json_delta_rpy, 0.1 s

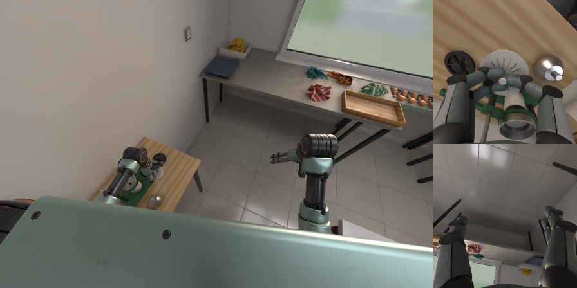R 436 -284 313, 27 -11 -96, 1 99 -11, 126, tips 0 -75 146, 12 74 147, -12 74 147. L 371 384 114, 4 0 -100, -98 -22 -4, 0, tips 0 10 128, 12 -8 130, -12 -3 129. Base. Camera 122 9 892, 53 6 -85, 12 -99 0

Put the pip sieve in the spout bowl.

{"left": {"position": {"x": -14.6, "y": 14.6, "z": 8.8}, "rotation": {"roll": 0.1, "pitch": -0.3, "yaw": 0.0}}}
